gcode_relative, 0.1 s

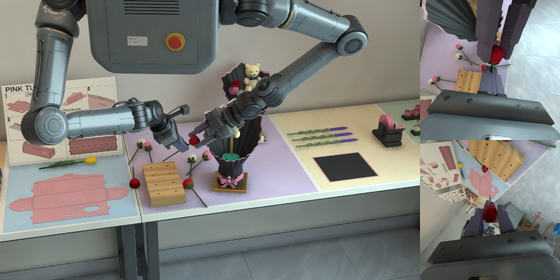R 169 -97 249, 1 79 -61, -57 -50 -65, 33. L 167 -55 222, 40 -46 -79, -92 -24 -32, 3. Base. Camera -1530 -168 1227, 87 1 -50, 2 -100 1

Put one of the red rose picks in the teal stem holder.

T1 G91 G1 X0.0 Y0.0 Z0.0 A0.0 B0.0 C0.0 S25.7
T2 G91 G1 X0.0 Y0.0 Z0.0 A0.0 B0.0 C0.0 S18.4
